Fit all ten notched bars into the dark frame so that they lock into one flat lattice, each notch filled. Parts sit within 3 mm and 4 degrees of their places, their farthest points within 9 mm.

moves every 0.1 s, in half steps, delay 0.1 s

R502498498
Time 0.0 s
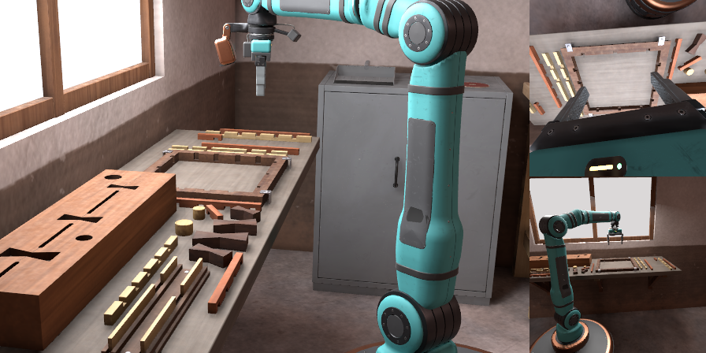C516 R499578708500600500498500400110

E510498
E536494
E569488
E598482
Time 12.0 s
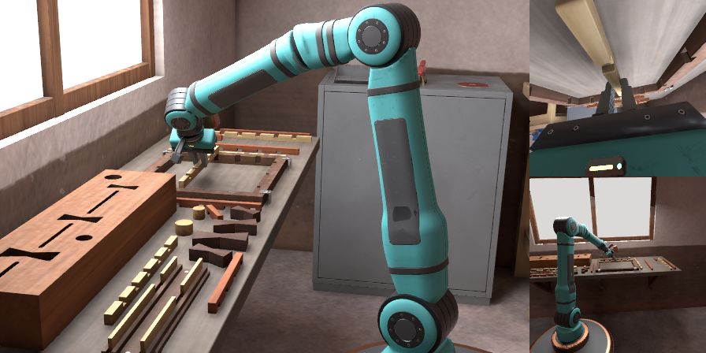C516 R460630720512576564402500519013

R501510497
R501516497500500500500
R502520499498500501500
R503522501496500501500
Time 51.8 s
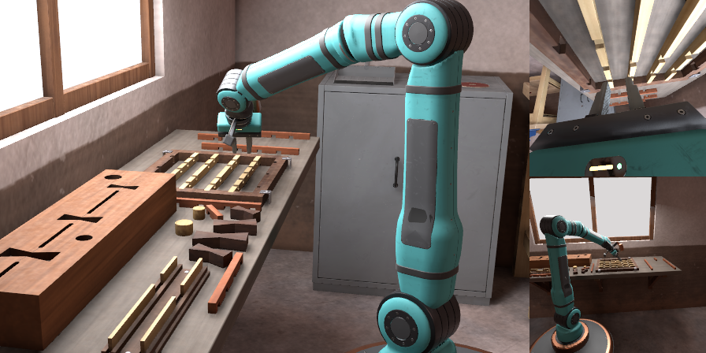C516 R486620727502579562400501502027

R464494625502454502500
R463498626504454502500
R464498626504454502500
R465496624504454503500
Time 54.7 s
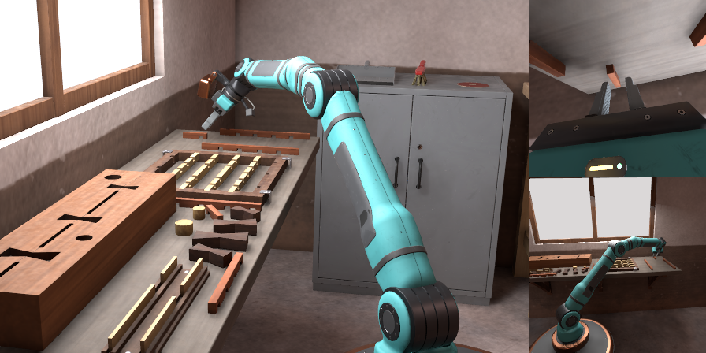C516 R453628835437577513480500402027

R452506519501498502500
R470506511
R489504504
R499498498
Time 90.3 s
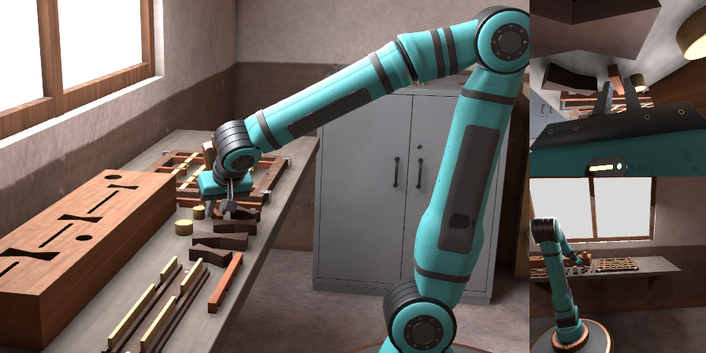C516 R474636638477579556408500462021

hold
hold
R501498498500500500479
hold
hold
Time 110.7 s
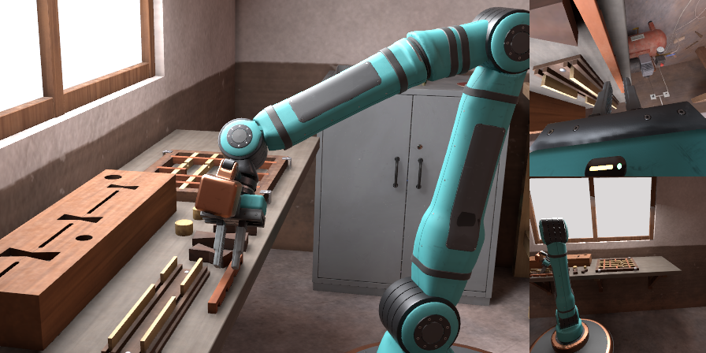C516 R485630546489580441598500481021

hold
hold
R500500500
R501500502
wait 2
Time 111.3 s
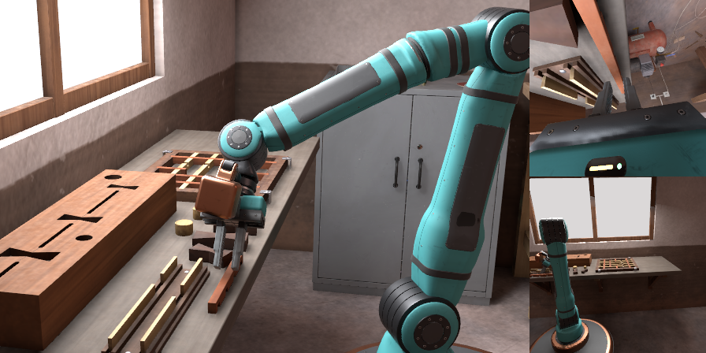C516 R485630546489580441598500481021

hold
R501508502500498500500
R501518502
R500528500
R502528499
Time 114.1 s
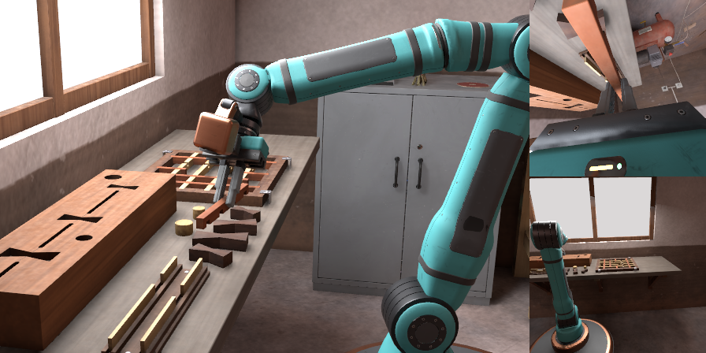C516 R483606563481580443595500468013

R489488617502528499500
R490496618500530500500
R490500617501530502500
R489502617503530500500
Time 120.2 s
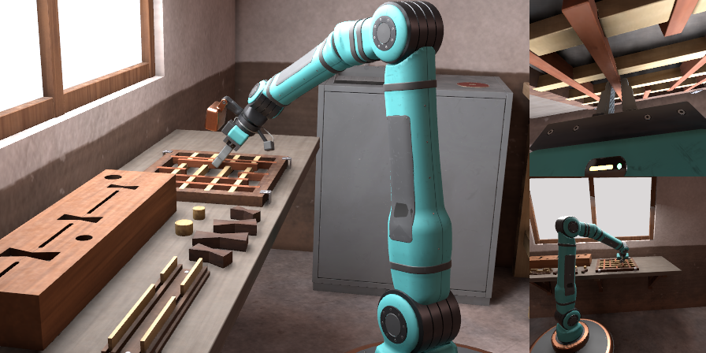C516 R469633732440579512481500402013

R497518499
hold
hold
R499502498
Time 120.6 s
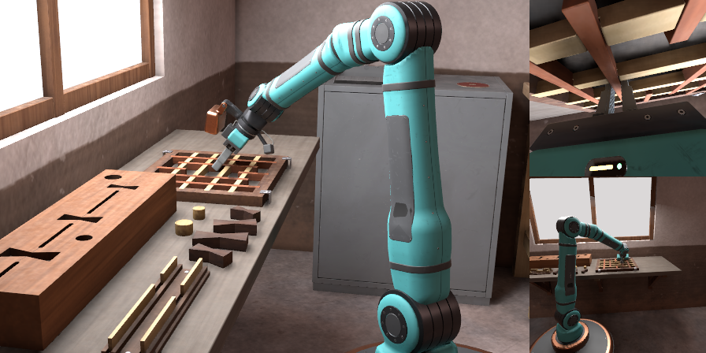C516 R469635732441580511482500402013

hold
hold
R499502498502500499515
hold
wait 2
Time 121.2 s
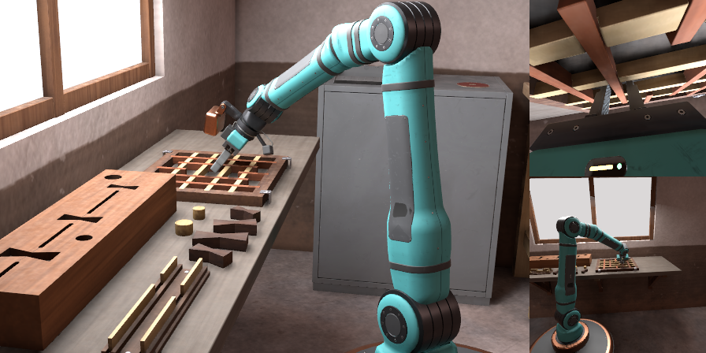C516 R468636732441580512482501402028

R504486499
R502474499
R510452497
R523432493
R545416490
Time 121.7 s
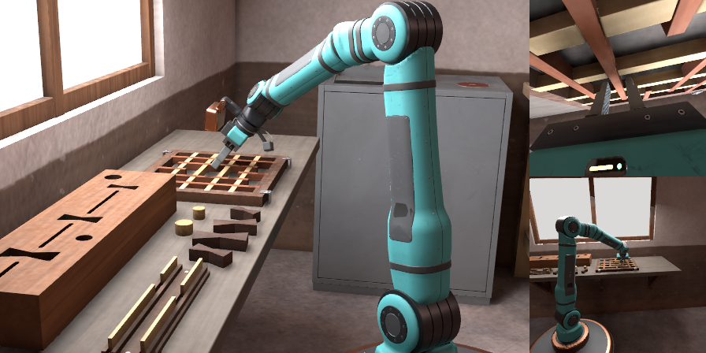C516 R468632732441580512482501402028

R567410487
R579412485500500500522
R580410482
R567416485
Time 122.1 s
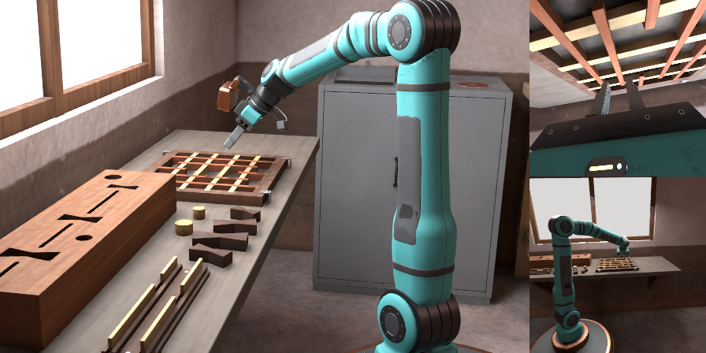C516 R477619731441580512482501402028

R547424489
R525442494
R511462496
R506480498
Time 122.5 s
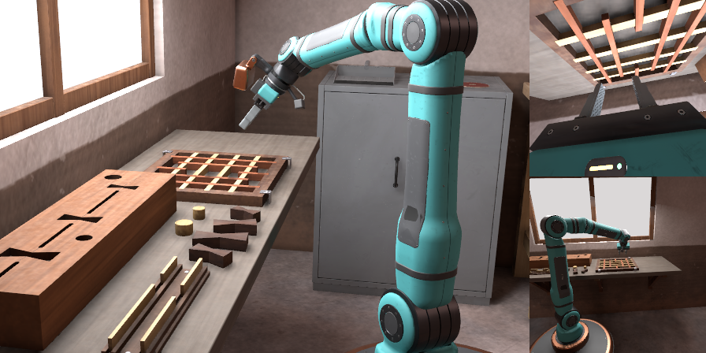C516 R488604728441580512482501402050

hold
R502496499
hold
hold
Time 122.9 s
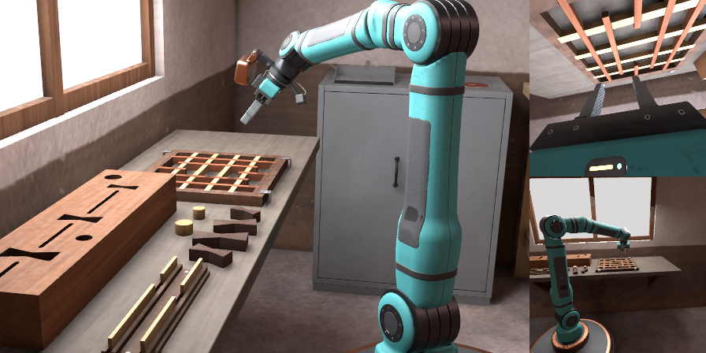C516 R489601728441580512482501402050

hold
hold
hold
hold
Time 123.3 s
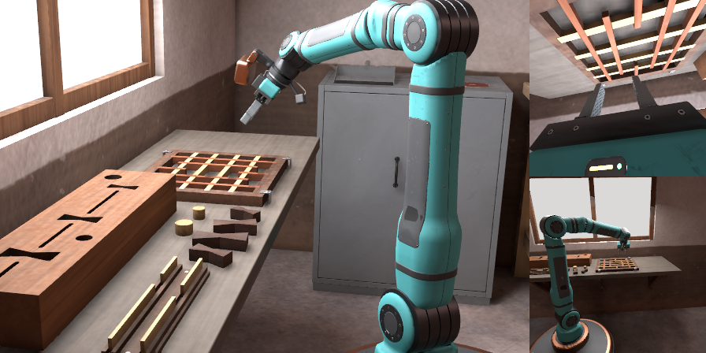C516 R489601728441580512482501402050

hold
hold
hold
hold
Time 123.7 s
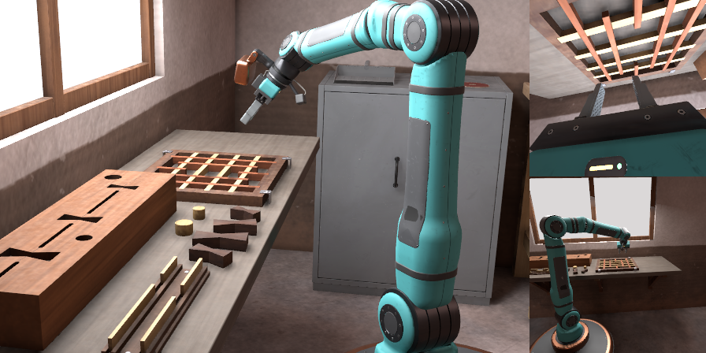C516 R489601728441580512482501402050

done
